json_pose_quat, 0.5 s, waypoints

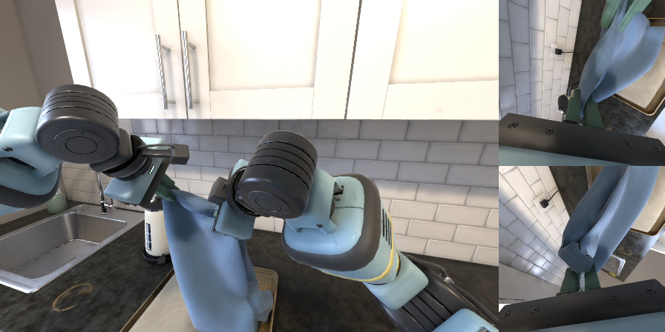R 480 55 1277, 70 42 -58, -70 22 -68, 9. L 514 167 1298, 68 -14 -72, -69 20 -70, 7. Base. Head 0 15. Camera 150 0 1456, 97 0 -26, 0 -100 0
{"right": {"position": [0.480, 0.055, 1.277], "rotation": [0.447, -0.615, 0.641, -0.104], "gripper": 0.009}, "left": {"position": [0.514, 0.167, 1.298], "rotation": [0.245, -0.563, 0.736, -0.285], "gripper": 0.007}, "base": [0.000, 0.000, 0.000], "head": [0.001, 0.262]}

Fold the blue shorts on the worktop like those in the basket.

{"right": {"position": [0.476, 0.066, 1.271], "rotation": [0.437, -0.623, 0.641, -0.099], "gripper": 0.005}, "left": {"position": [0.511, 0.178, 1.291], "rotation": [0.236, -0.570, 0.737, -0.277], "gripper": 0.004}, "head": [0.007, 0.262]}
